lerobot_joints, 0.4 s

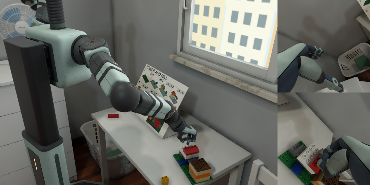R joints 105 119 40 114 18 27 -88, 289 -513 113, 2 0 -100, 89 -45 1, 0, tips 17 36 79, 14 49 107, 5 37 70, -8 34 56. L joints 157 -10 -96 140 -73 -27 -45, 277 387 467, 0 0 -100, -100 0 0, 81, tips 13 10 103, 18 -89 104, 3 -90 105, -11 -90 102. Torso joints 800. Base. Camera -512 -960 792, 67 60 -43, 67 -75 -1
{"right_j1.pos": 105.1, "right_j2.pos": 118.8, "right_j3.pos": 40.2, "right_j4.pos": 113.7, "right_j5.pos": 17.5, "right_j6.pos": 27.4, "right_j7.pos": -88.0, "right_grip.pos": 0, "right_thumb_x.pos": 16.9, "right_thumb_y.pos": 36.4, "right_thumb_z.pos": 78.5, "right_index_x.pos": 14.4, "right_index_y.pos": 48.8, "right_index_z.pos": 107.0, "right_middle_x.pos": 4.6, "right_middle_y.pos": 36.6, "right_middle_z.pos": 70.4, "right_ring_x.pos": -8.2, "right_ring_y.pos": 33.9, "right_ring_z.pos": 55.5, "left_j1.pos": 156.6, "left_j2.pos": -10.0, "left_j3.pos": -95.9, "left_j4.pos": 139.8, "left_j5.pos": -73.2, "left_j6.pos": -26.6, "left_j7.pos": -45.3, "left_grip.pos": 100, "left_thumb_x.pos": 12.6, "left_thumb_y.pos": 10.3, "left_thumb_z.pos": 103.3, "left_index_x.pos": 17.7, "left_index_y.pos": -89.0, "left_index_z.pos": 104.3, "left_middle_x.pos": 3.3, "left_middle_y.pos": -89.5, "left_middle_z.pos": 105.2, "left_ring_x.pos": -10.5, "left_ring_y.pos": -90.1, "left_ring_z.pos": 102.1, "t1.pos": 799.7, "forward.pos": 0.0, "left.pos": 0.0, "turn_left.pos": 0.0}

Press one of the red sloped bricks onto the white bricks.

{"right_j1.pos": 105.1, "right_j2.pos": 118.8, "right_j3.pos": 40.1, "right_j4.pos": 113.7, "right_j5.pos": 17.4, "right_j6.pos": 27.4, "right_j7.pos": -88.1, "right_grip.pos": 100, "right_thumb_x.pos": 12.4, "right_thumb_y.pos": -9.6, "right_thumb_z.pos": 103.1, "right_index_x.pos": 20.3, "right_index_y.pos": 88.8, "right_index_z.pos": 104.4, "right_middle_x.pos": 5.4, "right_middle_y.pos": 86.5, "right_middle_z.pos": 105.4, "right_ring_x.pos": -8.2, "right_ring_y.pos": 33.9, "right_ring_z.pos": 55.4, "left_j1.pos": 156.5, "left_j2.pos": -9.9, "left_j3.pos": -95.9, "left_j4.pos": 139.9, "left_j5.pos": -73.2, "left_j6.pos": -26.6, "left_j7.pos": -45.4, "left_grip.pos": 100, "left_thumb_x.pos": 12.6, "left_thumb_y.pos": 10.3, "left_thumb_z.pos": 103.3, "left_index_x.pos": 17.7, "left_index_y.pos": -89.0, "left_index_z.pos": 104.3, "left_middle_x.pos": 3.3, "left_middle_y.pos": -89.5, "left_middle_z.pos": 105.3, "left_ring_x.pos": -10.5, "left_ring_y.pos": -90.1, "left_ring_z.pos": 102.1, "t1.pos": 799.7, "forward.pos": 0.0, "left.pos": -0.1, "turn_left.pos": 0.0}
